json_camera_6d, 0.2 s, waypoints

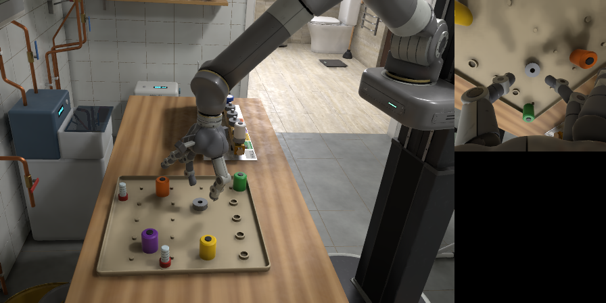R -63 87 1102, -11 89 44, -70 -38 60, 61, tips 0 -43 176, 30 125 157, 0 41 178, -30 124 157. Base. Camera 677, 6 -88 -47
{"arm": {"position": [-0.063, 0.087, 1.102], "rotation": [-0.707, 0.247, -0.662, -0.699, -0.385, 0.603], "gripper": 0.061, "thumb": [0.000, -0.043, 0.176], "index": [0.030, 0.125, 0.157], "middle": [0.000, 0.041, 0.178], "ring": [-0.030, 0.124, 0.157]}, "base": [0.000, 0.000, 0.000]}

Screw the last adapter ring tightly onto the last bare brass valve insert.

{"arm": {"position": [-0.063, 0.089, 1.103], "rotation": [-0.810, 0.208, -0.548, -0.579, -0.432, 0.692], "gripper": 0.062, "thumb": [0.000, -0.043, 0.176], "index": [0.030, 0.125, 0.157], "middle": [0.000, 0.041, 0.178], "ring": [-0.030, 0.124, 0.158]}, "base": [0.000, 0.000, 0.000]}
